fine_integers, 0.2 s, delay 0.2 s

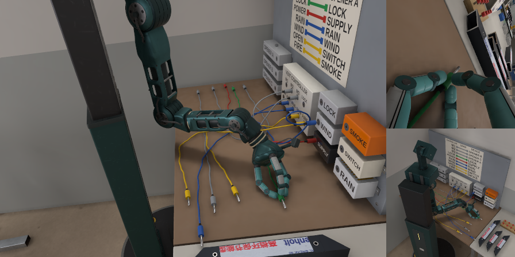R 297 -388 19, -14 -85 -50, -89 -11 43, 11, tips 0 -16 152, 9 5 150, -14 8 152. Base. Camera -55 -872 605, 21 83 -52, 94 -31 -11
29663,-38780,1898,17654,-12130,5304,1146,0,-1589,15218,872,504,15010,-1397,806,15191,0,0,0

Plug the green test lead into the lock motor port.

29270,-38620,2902,17647,-12134,5319,0,0,-1317,15124,911,541,15051,-1024,622,15107,2,0,1
